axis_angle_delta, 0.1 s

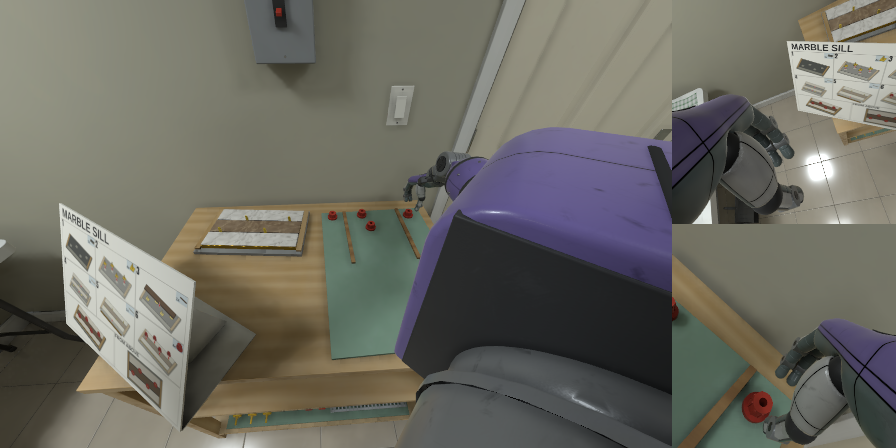R 355 -739 67, 0 0 -100, 83 -55 0, 42, tips 15 18 124, 24 75 125, 7 75 125, -10 40 66. L 558 292 503, -37 21 -91, -79 44 42, 30, tips 15 -24 125, 23 -69 125, 6 -69 125, -10 -40 66. Base. Head -49 41. Camera 122 -63 548, 50 -56 -66, -75 -66 0

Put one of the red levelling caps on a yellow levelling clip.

right position: 0.3 0.4 -1.9; rotation: -0.16 -0.82 -0.55 0.1; gripper: 4.2; thumb: 0.0 0.0 0.0; index: 0.0 0.0 0.0; middle: 0.0 0.0 0.0; ring: 0.0 0.1 -0.1
left position: 0.0 0.0 0.0; gripper: 3.0; thumb: 0.0 0.0 0.0; middle: 0.0 0.0 0.1; ring: 0.0 0.0 0.0
base: 0.0 0.0 0.0
head: 0.2 0.0
